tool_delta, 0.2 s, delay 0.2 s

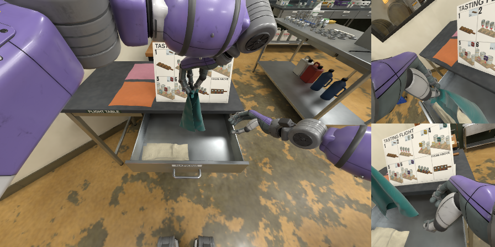R 198 400 325, -75 65 9, 10 -2 100, 42, tips 15 17 125, 21 76 126, 4 73 125, -13 73 121. L 19 242 368, -12 99 6, 90 13 -42, 0, tips 15 -36 125, 22 -49 125, 3 -47 126, -12 -47 122. Base. Head 0 50. Camera 1330, 0 77 64, 100 0 0

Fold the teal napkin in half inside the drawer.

R521488518489512507489t500509499i499491499m500496500r500498500 L500500500t501486496i499508497m501504498r500499500
